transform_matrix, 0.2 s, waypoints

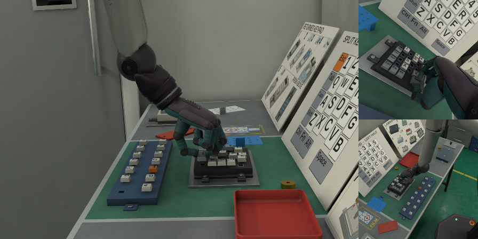R 545 -117 37, 2 -1 -100, 96 -29 2, 5, tips 18 33 107, 18 60 108, 6 45 63, -10 42 56, -22 42 51. Base. Camera 315 -970 341, 21 95 -24, 97 -23 -5
matrix: 0.288 0.957 0.015 0.545 0.958 -0.288 -0.006 -0.117 -0.001 0.016 -1.000 0.037; gripper: 0.005; thumb: 0.018 0.033 0.107; index: 0.018 0.060 0.108; middle: 0.006 0.045 0.063; ring: -0.010 0.042 0.056; little: -0.022 0.042 0.051
base: 0.000 0.000 0.000

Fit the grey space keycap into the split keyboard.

matrix: 0.288 0.958 0.009 0.545 0.958 -0.288 -0.008 -0.117 -0.005 0.011 -1.000 0.033; gripper: 0.000; thumb: 0.018 0.037 0.104; index: 0.019 0.056 0.106; middle: 0.006 0.044 0.063; little: -0.021 0.041 0.052
